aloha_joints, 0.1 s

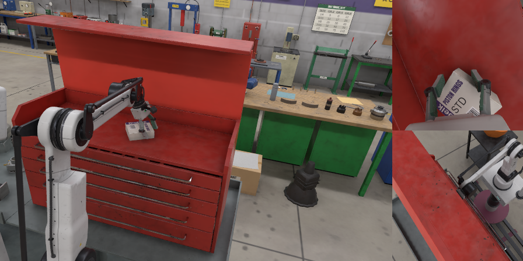R joints -6 12 96 -18 80 112, 682 -6 1358, 21 -28 -94, -94 21 -27, 67. Torso joints 425. Camera -439 -451 2002, 87 17 -46, 24 -97 9
[-0.107, 0.212, 1.684, -0.314, 1.395, 1.958, 0.53, 0.425]

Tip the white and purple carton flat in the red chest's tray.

[-0.172, 0.237, 1.676, -0.312, 1.400, 2.017, 0.53, 0.425]
